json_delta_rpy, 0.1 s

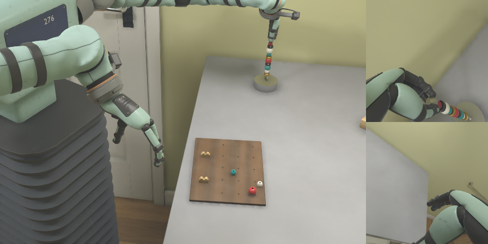R 483 -145 308, 0 0 -100, 100 0 0, 81, tips 13 -10 103, 18 89 104, 3 90 105. L 405 642 185, 0 1 -100, 33 -94 -1, 11, tips 13 -28 104, 20 -51 105, 5 -53 105. Base. Camera 923 -671 875, -44 67 -60, 84 55 0

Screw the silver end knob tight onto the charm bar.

{"left": {"position": {"x": -0.4, "y": 0.4, "z": -1.5}, "rotation": {"roll": -0.2, "pitch": -0.1, "yaw": -9.2}, "grip": 0.00}}
